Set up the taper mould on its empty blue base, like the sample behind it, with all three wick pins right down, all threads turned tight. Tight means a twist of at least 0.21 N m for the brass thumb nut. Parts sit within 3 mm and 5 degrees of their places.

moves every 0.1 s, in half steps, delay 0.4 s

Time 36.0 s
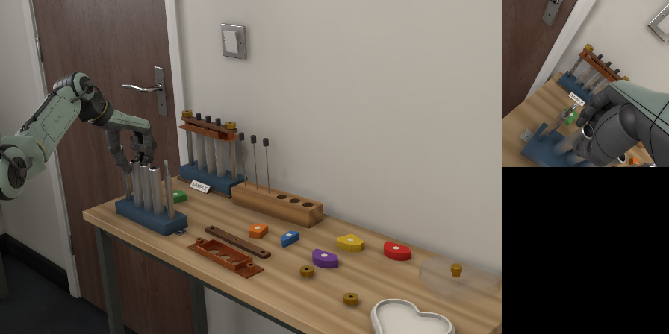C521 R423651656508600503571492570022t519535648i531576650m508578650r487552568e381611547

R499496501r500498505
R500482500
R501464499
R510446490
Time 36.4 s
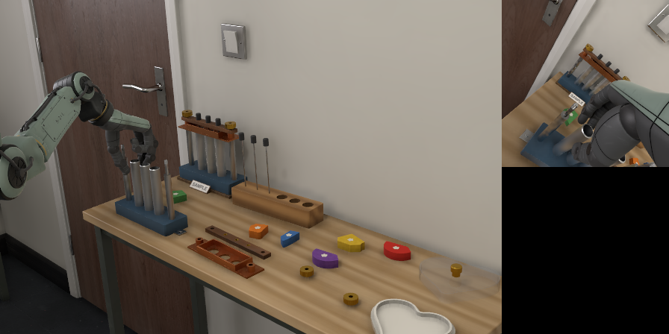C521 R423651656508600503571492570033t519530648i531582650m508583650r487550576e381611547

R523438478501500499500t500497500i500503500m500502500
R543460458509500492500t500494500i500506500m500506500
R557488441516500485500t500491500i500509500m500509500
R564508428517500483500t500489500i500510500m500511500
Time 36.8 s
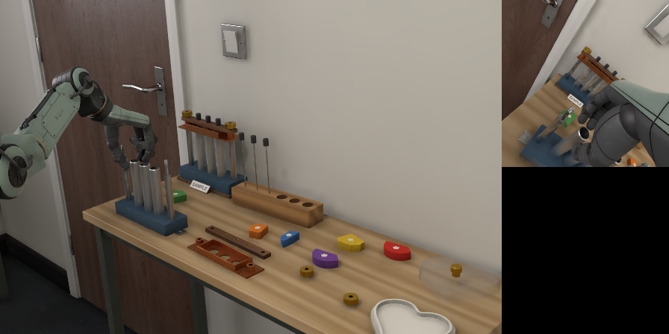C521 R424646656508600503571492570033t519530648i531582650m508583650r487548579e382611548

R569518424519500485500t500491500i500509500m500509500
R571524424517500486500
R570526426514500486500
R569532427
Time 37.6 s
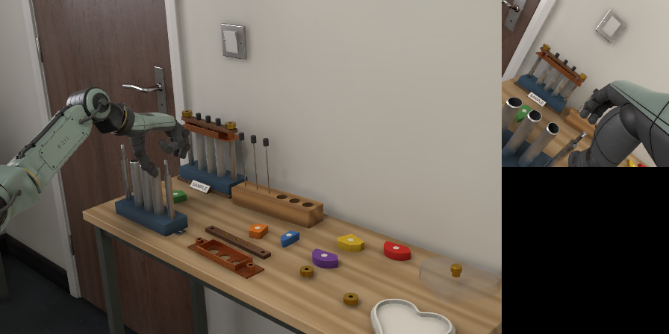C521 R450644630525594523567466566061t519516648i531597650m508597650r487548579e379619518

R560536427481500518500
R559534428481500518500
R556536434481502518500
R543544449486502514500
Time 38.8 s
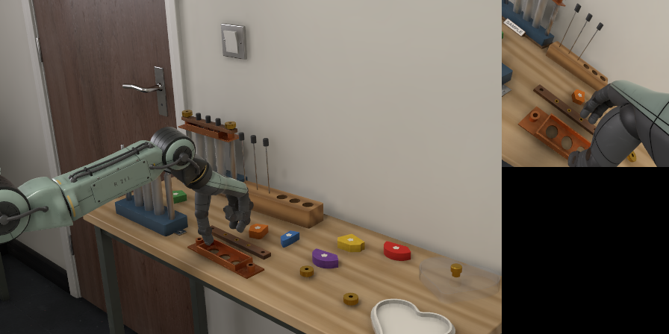C521 R480670594501600502571498570061t519516648i531597650m508597650r487548579e390618519

R499516501499504501500
R499530504499508501500
R501540504
R501542501
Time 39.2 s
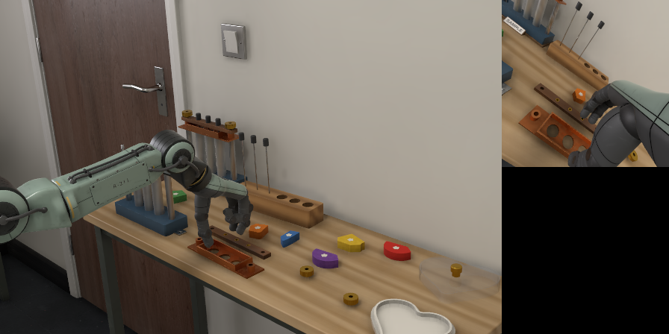C521 R479670594501600502571498570061t519516648i531597650m508597650r487548579e390618519

R500534500
R499522499
R499510499
hold
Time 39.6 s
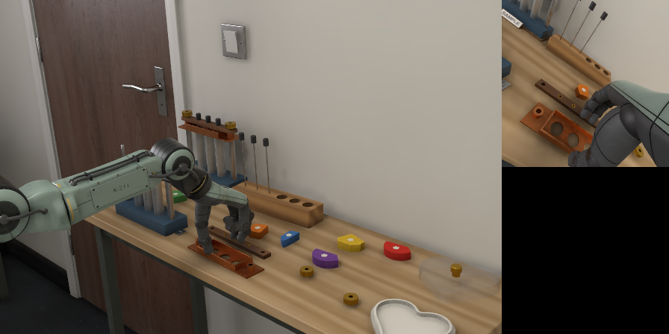C521 R479677595500600501574499568061t519516648i531597650m508597650r487548579e390617520

hold
R500500500500502500500t501503500i500498500m500498500
Rt501507500i500495500m500495500
hold
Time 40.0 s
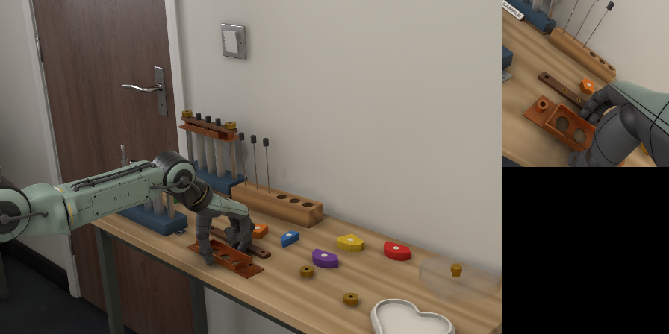C521 R479681594501600501574499568061t519516648i531597650m508597650r487548579e390617520

Ri500495500m500495500
Rt500503500i500495500m500495500
Rt500503500i500495500m500495500
Rt500498500i501500500m500495500
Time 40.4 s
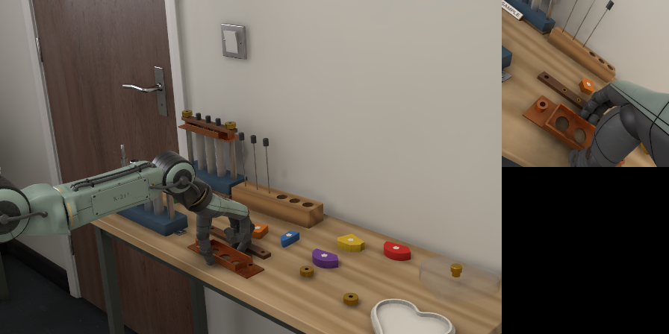C521 R479681594501600501574499567052t520521648i531593650m508593650r487548579e390617520

Rt500505499i500498499m500498499
Rt501513498i499495499m500496498r500500497
Rt501520497i499491499m500494498r500500496
Ri499492499m500493498
Rt501518497i499490499m500491498r500500497
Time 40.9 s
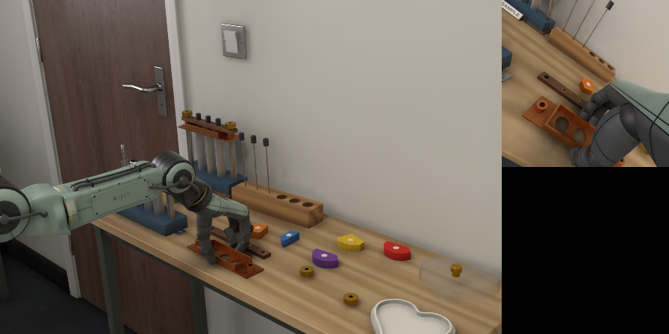C521 R479681594501600501574499567048t520521649i531589650m508588650r487548579e390617520

Rr500500497
Rr500500497
Ri499490498r500501497
R500498500t501518496m499491498r500501497
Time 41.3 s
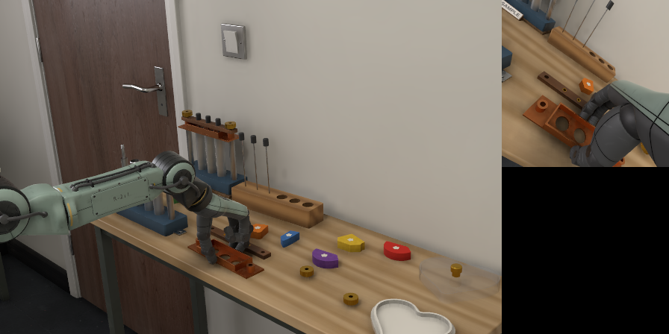C521 R479681594501600501574499567045t520525648i531589650m508589649r487548576e390617520

R499482501
R500460503r500501497
R496438507
R489422511500500497500
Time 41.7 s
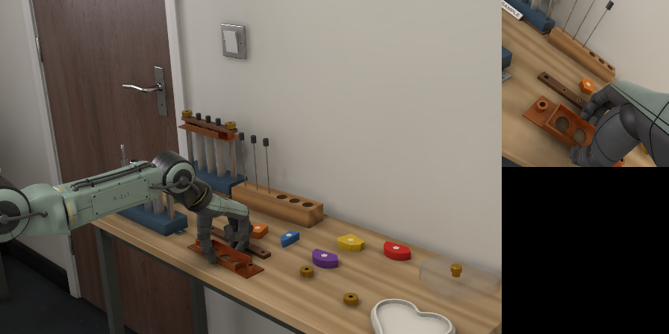C521 R479681594501600501574499567044t520525649i531588650m509588650r487549572e390617520

R479418518509498489500r500502499
R469418525517498483500
R463414531520498480500
R460410536520498478500
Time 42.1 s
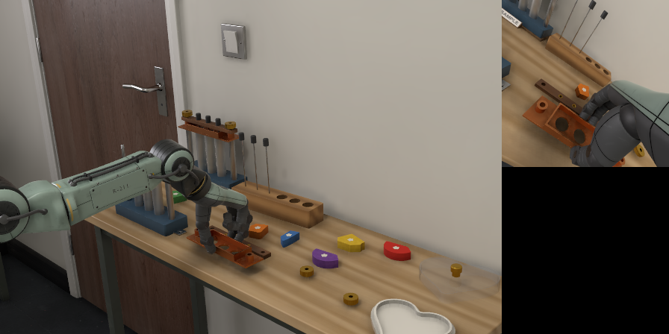C521 R479671596501600501574498567044t520524648i531588650m508588650r487550569e389618520

R454416542520498478500
R450424546520498480500
R447436557
R443450570500498500500
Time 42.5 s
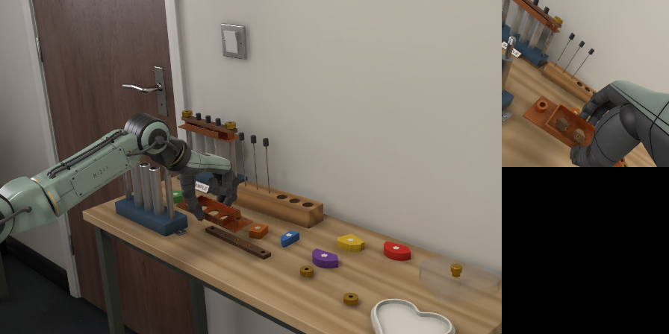C521 R472652602515598513572480566044t520524648i531588650m508588650r487552568e381619515

R438466580493498507500
R437482584490498513500
R437484584487498515500
R436482583486498517500
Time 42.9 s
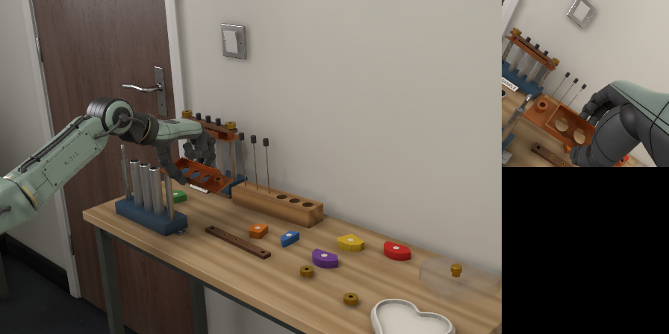C521 R461635614526594524568465564044t520524648i531588650m508588650r487552568e378619516

R436480580483498520500
R440482579481498521500
R450496566484498518500
R463514548487498513500
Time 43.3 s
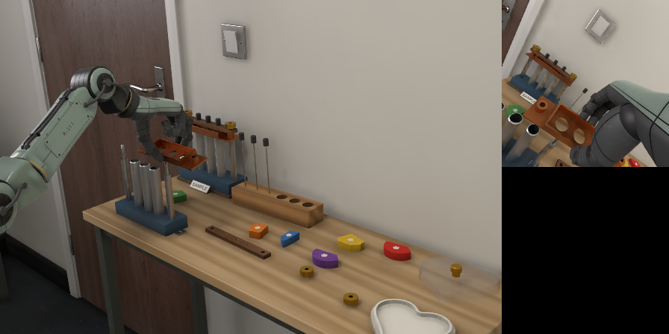C521 R446631633517597515570477567044t520524648i531588650m508588650r487552568e384616532

R480526525
R493528507500500503500
R500518497
R501506499
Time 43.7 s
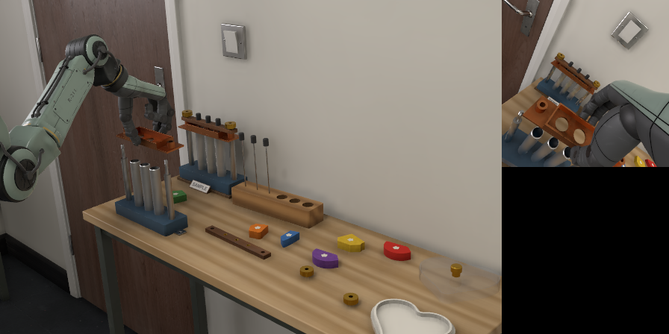C521 R433630648503600502571496570044t520524648i531588650m508588650r487552568e387609550

hold
hold
R499502499501498501500
R499506496
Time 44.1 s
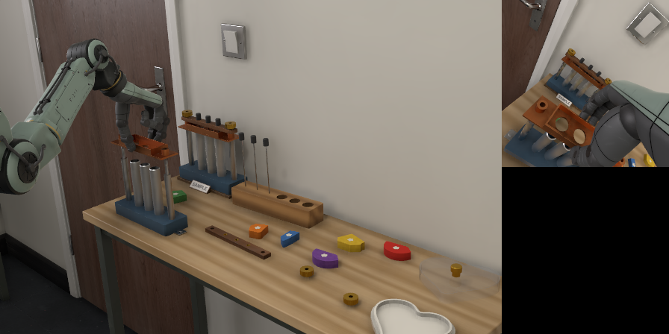C521 R432635650501600501572499570044t520524648i531588650m508588650r487552568e387610549

R499510496
R500510497
R500510500
R500508500
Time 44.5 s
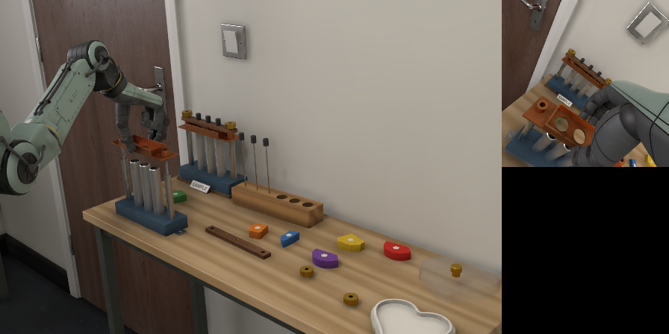C521 R431635650500600501571499571044t520524648i531588650m508588650r487552568e386610549

hold
hold
R500500500
hold
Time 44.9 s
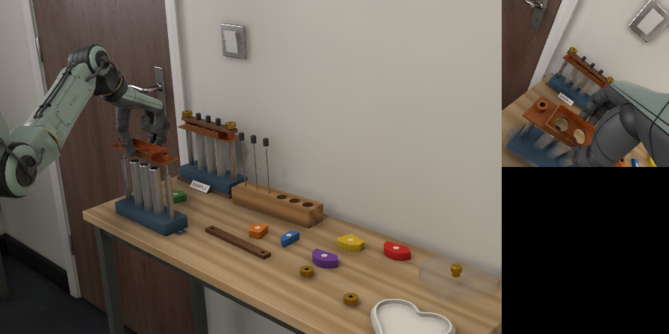C521 R431638650500600501571499571044t520524648i531588650m508588650r487552568e386610548

hold
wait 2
R499498499
hold
hold
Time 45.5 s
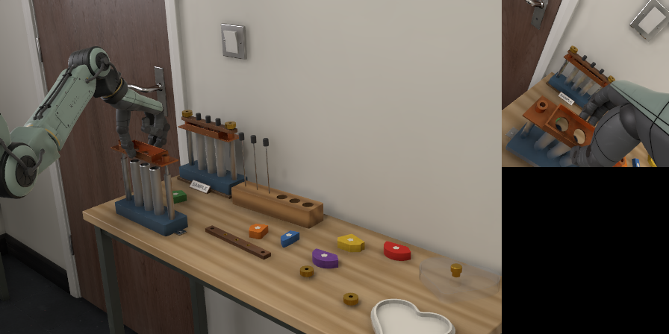C521 R431638650500600501571499571044t520524648i531588650m508588650r487552568e386610548

hold
R500508500
R500518500
R500524500
R500524500500500503500
R501522499
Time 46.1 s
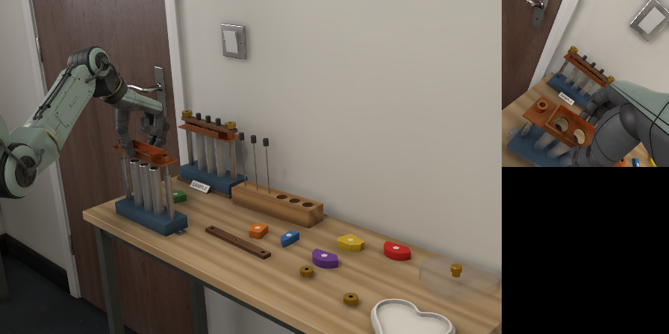C521 R431638649500600502571499571044t520524648i531588650m508588650r487552568e386611547

R500518500500500500500t500514498i500493499m500493499
R500510500t500505500i500498500m500498500
Rt500499500i500501500m500501500
hold
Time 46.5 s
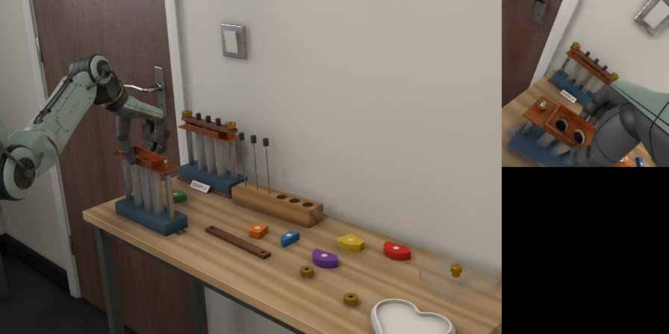C521 R431644649499600501571500571044t520524648i531588650m508588650r487552568e386611546

Ri500501500
Rt500499500i500501500m500501500
Rt500497500i500503500m500503500
Rt500496500i500504500m500505500
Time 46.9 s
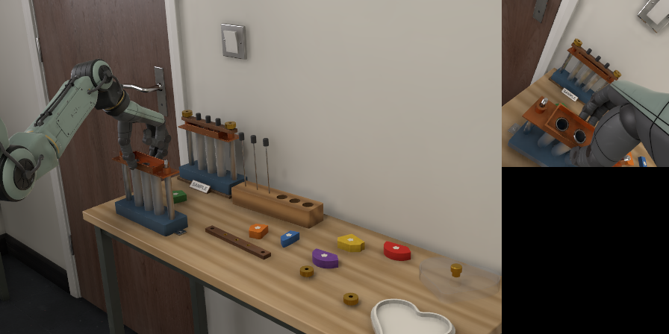C521 R431645649500600501571499570048t519522649i531589650m508590650r487552568e386611546

Rm500503500r500499501
Rr500498505
R500498500r500499506
R500488500r500499506
R500476500r500499506
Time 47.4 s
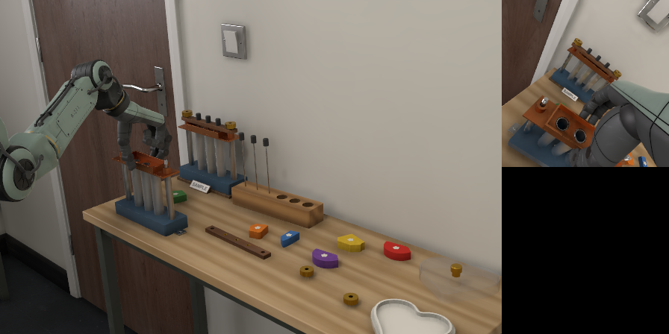C521 R431646649499600501571500571055t519519649i531593650m508594650r487552568e386611546

R500466500r500498505
R500462500r500499504
R500466500
R500478500
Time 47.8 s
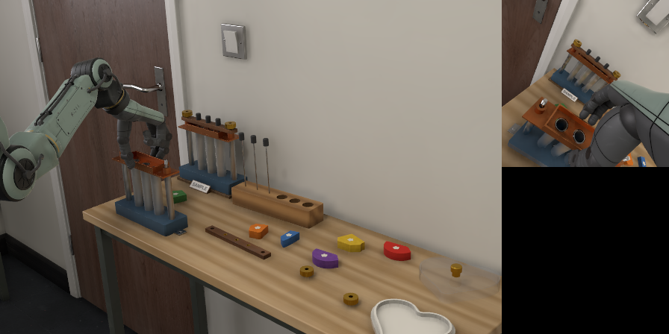C521 R431643649500600501571499570056t519518649i531594650m508594650r487550575e386611546

R500490500
R500496500
hold
hold
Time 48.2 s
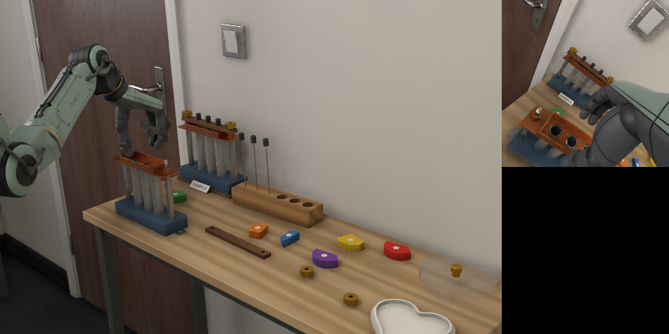C521 R431636649500600501571499571056t519518649i531594650m508594650r487549579e387610548

hold
Rt500497501i499505501m500495498
Rt500488502i496515502m499476485
Rt500477501i494523501m499466466
Rt500474498i493524498m500466450
Rt500481497i493516496m502482457
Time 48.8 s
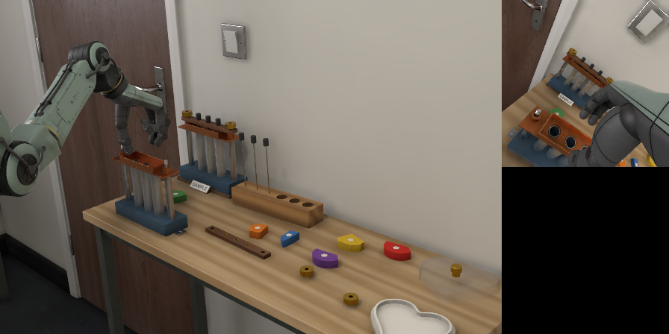C521 R431635649500600501571500571057t519518649i531595650m508593650r487549579e387610549

Ri494508497m501494474
Rm500499490
Ri499503499
Rt500501500i500497501
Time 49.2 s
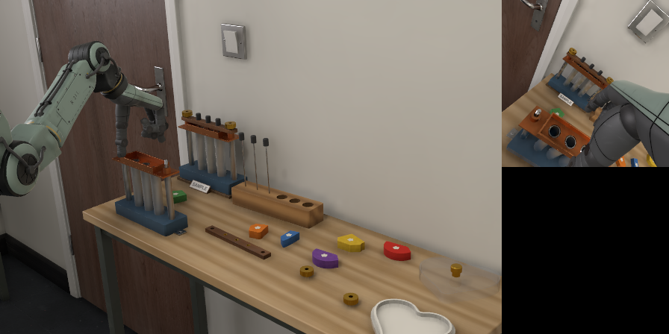C521 R431636649500600501571500571077t519491649i523622650m508553600r487549579e387610549

R506500494506500494500t500504501i500493501
R511500489511500489500t500508501i500490501
R514500483516500485500t500510501i500490500
R519498479520500480500t500511500i500490500
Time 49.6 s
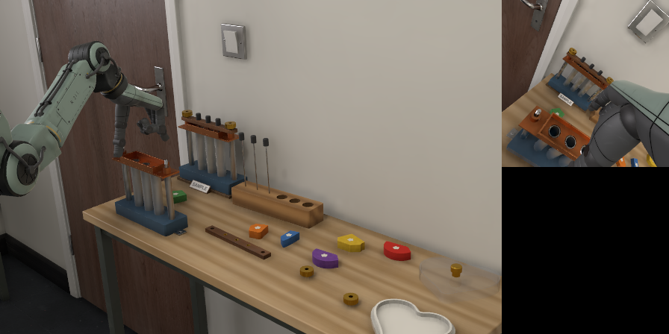C521 R431636649500600501571500571081t519488648i520624649m508552590r487549579e387610549

R523500478521502479500t500511500i500490500
R524502476521502479500t500510500i500489498
R526504475520500478500t500509499i500489492
R531504472519500479500t500510493i501490487
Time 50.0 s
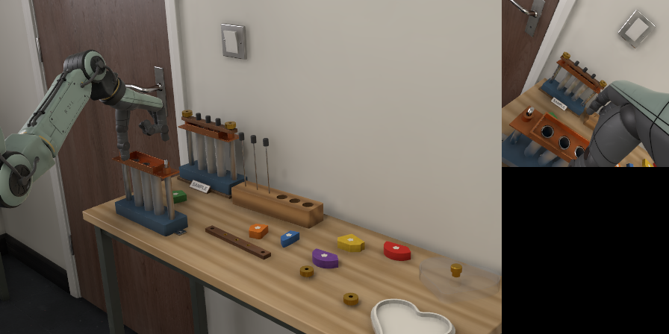C521 R435635647511599513570483570064t519499649i520611650m508552590r487549579e384614539

R538506468516500485500t501511486i502491483
R544506465511500489500t502510483i502491488
R556508460506502494500t502506487i502491494
R567510454t501506493
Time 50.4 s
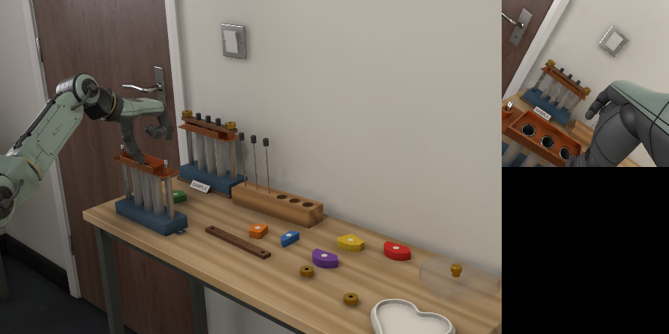C521 R442635642527592527566462565043t520511647i520595642m508552590r487549579e380618526

R570512451500502497500t501508497
R570512451t500506500
R570512451t500500501i500497499m500500498
R568516453500502500500t500496499i500499500m500500499
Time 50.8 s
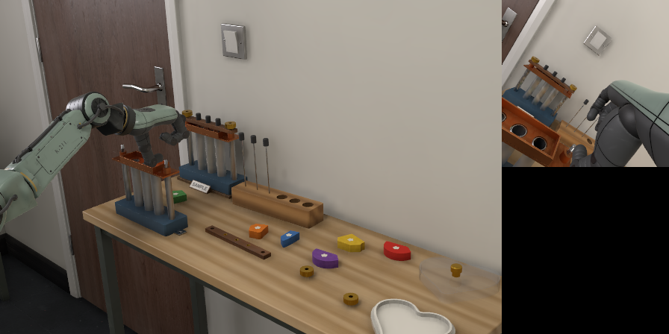C521 R454637633531590532564456562027t522522630i523585631m508552590r487549579e379619519

R564524457497502503500t500499499i500498500
R556532462494502506500t500504499m500500501
R547536474489502511500
R537542481481502518500t500505500
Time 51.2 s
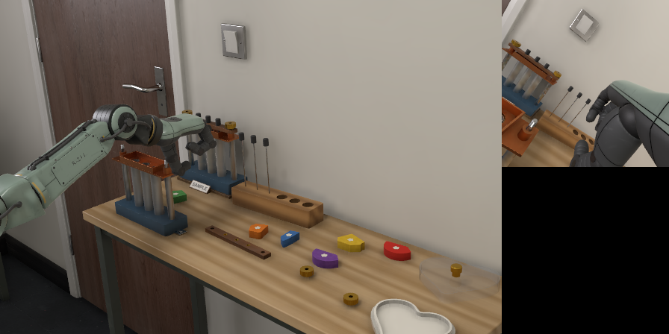C521 R470640622532589532564455562022t522526630i523582630m508552589r487549579e381619517

R530548488479502521500t501503499i501496499m500500499
R524550490479502521500t500500499i500499500m500501500
R521552493480500520500t500500499i500499500m500501500
R520552495480500520500t500501500i500502500m500500501
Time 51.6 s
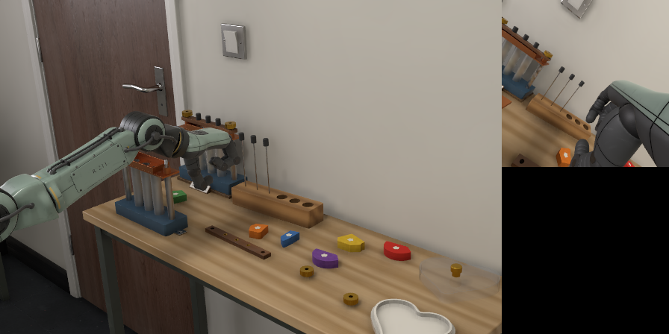C521 R480649615524594524569466565018t522529629i523581630m508552590r487549579e387618521

R516548496480502520500i500501500
R513542496483502517500
R509546497490500510500
R506550497
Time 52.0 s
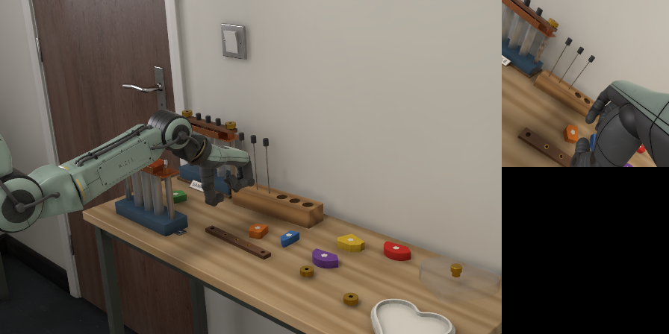C521 R485661613508599508572488568016t522531628i523580630m508553590r487549579e396615528

R503540497
R501526499
R500512500
hold
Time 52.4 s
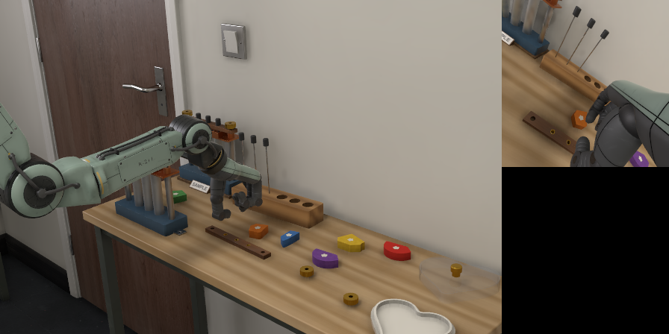C521 R486672612499600500573501568015t522532628i523581630m508553590r487549579e402612532

hold
hold
R500516500
R500534500
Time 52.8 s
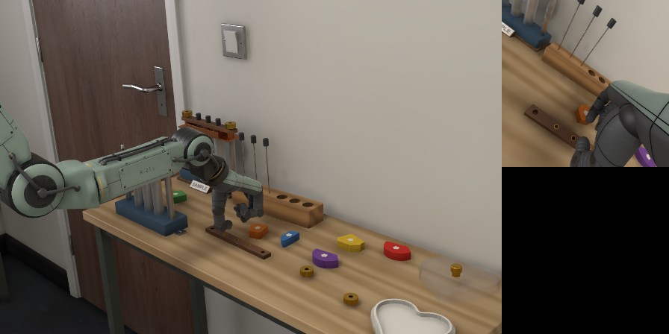C521 R487675612500600500573500568015t522532628i523581630m508553590r487549579e402612532

R500542500
R500542500499502499500
R500536500
R499524499500500500500
R496524496t500503501i500499502
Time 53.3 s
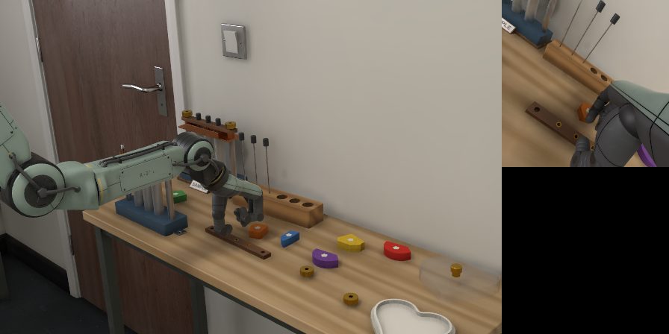C521 R487680612500600500573500568015t522532628i523581630m508553590r487549579e403612533

Rt500505500i500498502
hold
Rt500504500i500497502
hold
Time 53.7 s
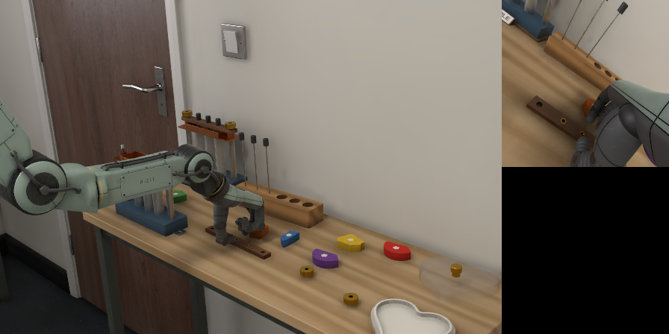C521 R487684612502600501574498568014t522532628i523579629m508553590r487549579e403611533

Ri500497501
Rt499502500i500496501
hold
Rt500502500
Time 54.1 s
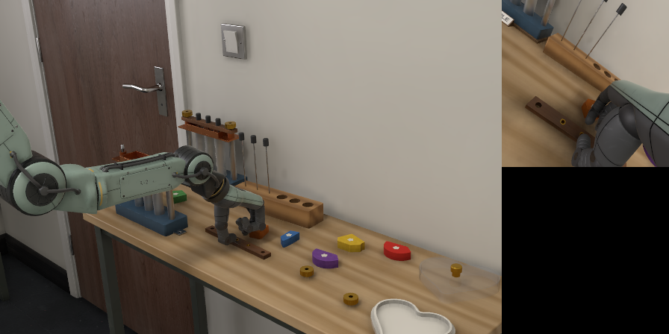C521 R488684612503600502574497568008t523537629i524576629m508552590r487549579e403612533

Rt500502500i500496501
Rt500503500
Rt500503499i500496500
Rt500504499i500495500
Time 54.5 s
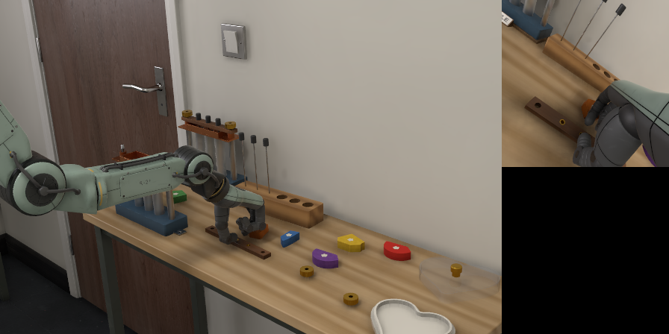C521 R488684612503600502574496567005t522539629i524574630m508552590r487549579e403612533

Rt500503500
Rt500503500i500496500
Rt500503500i500497501
Ri500497502
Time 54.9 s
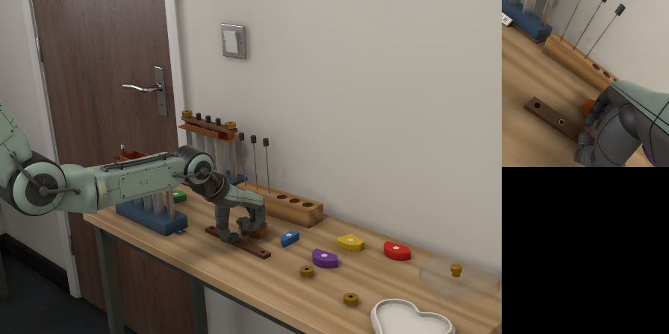C521 R488684612503600502574496567001t522542629i524572630m508552590r487549579e403612533

Rt500502501i500497502
Rt500502501i500497502
Rt500502501
Rt501503501
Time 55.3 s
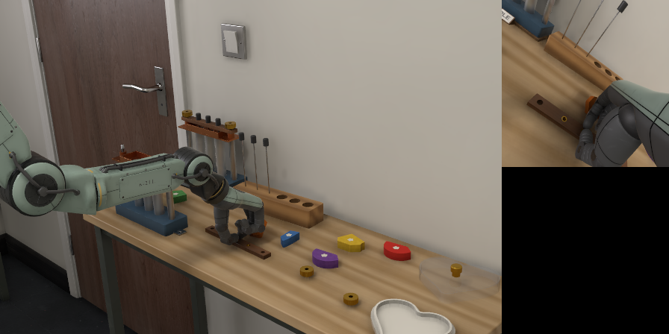C521 R487685612501600501574498567000t522546627i525566629m508552590r487549579e403611533

Rt501501500i500500501m500500499
Rt501505497i501496498m500500497r500500498
Rt502509495i502492496m500499496r500500496
Rt502510495i502491496m500500496
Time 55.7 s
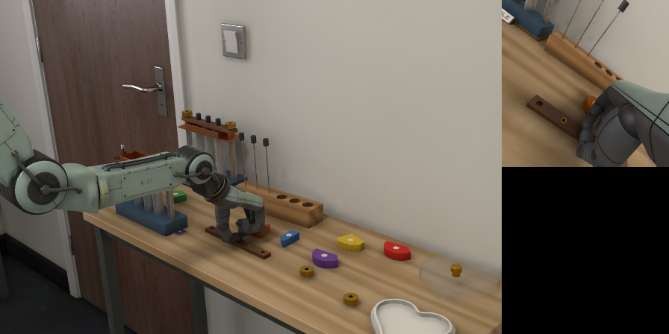C521 R487685612501600501574499568000t522548628i525563630m508552590r487549579e404611534

Rm500500496r500500497
Ri500492497m500500496r500500497
Rm500500496r500500497
Rm500500496r500500497
Rt502506497i500494497m500500498
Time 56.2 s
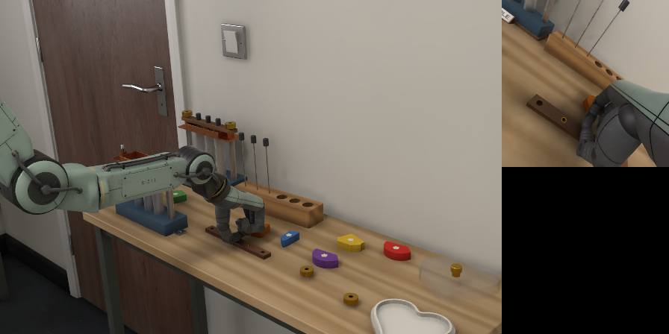C521 R487685612501600500574499568000t522549627i528561628m508552586r487549576e404611533

Rt501497501i499503500m500500503r500500502
Rt501487503i498515502m500500507r500500507
Rt501484503i498518503m500500508r500499507
Rt500485502i497519503m500500506r500500505
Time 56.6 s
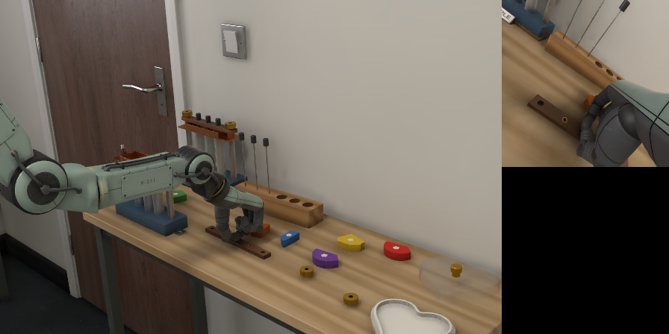C521 R487685612501600501574499568000t522549627i527561628m508552581r487549572e403611533

Rt500485503i497512502
Rt500486504i498504500
Rt500487505i499499500
R496504496t500489504
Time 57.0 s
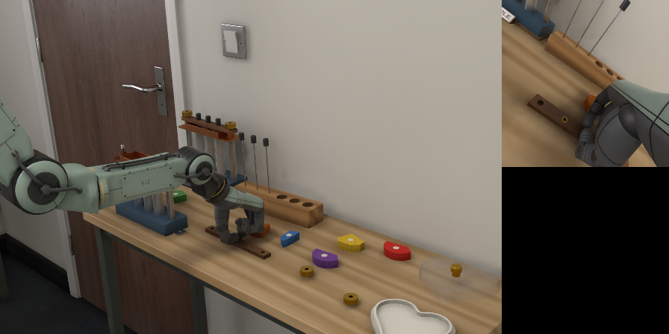C521 R487685612501600500574499568003t523541626i525575630m508552588r487548578e404611534

R496492496
R500474500t500500501
R501458501t500506499
R499458499t500507499
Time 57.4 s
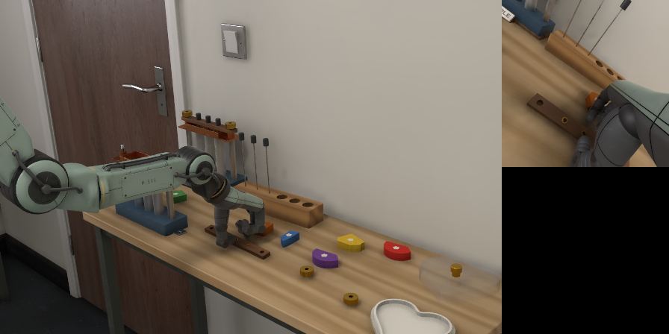C521 R487685612500600500574500568018t522529627i523582630m508552590r487549579e403611533

R499466499
R500480500
R501492501
Rt500501500
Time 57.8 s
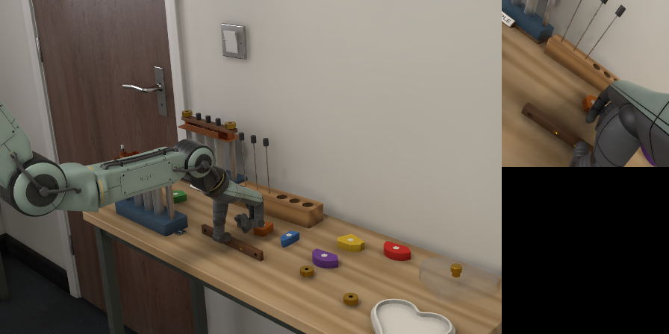C521 R487679612500600500574500568019t522528629i523581630m508552590r487549579e402612532

hold
hold
R492514494
R486530489
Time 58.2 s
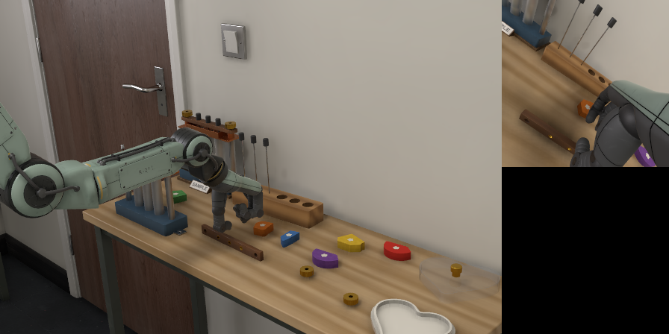C521 R487675611500600500574500568016t522531629i523581630m508552590r487549579e402612532

R486542489
R492544494
R497536497
R499524499
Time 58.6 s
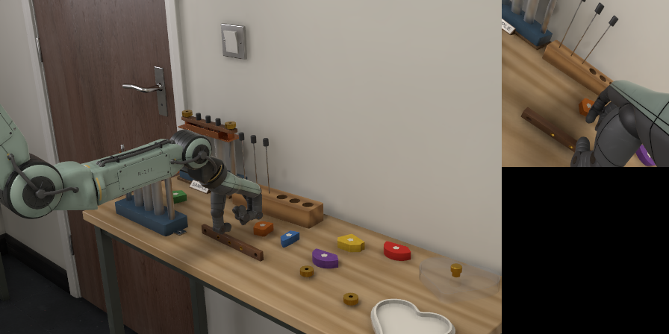C521 R485679610500600499574500568015t522532629i523581630m508552590r487549579e401613531

R500512500
R500504500
hold
Rt500501500i500499500
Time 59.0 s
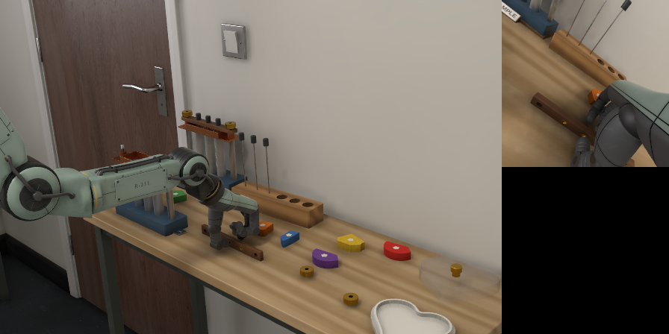C521 R484686609500600499574500568015t522532629i523581630m508552590r487549579e400613531

Rt500504500i500495500
hold
Rt500504500i500495500
Ri500495500
Rt500502500
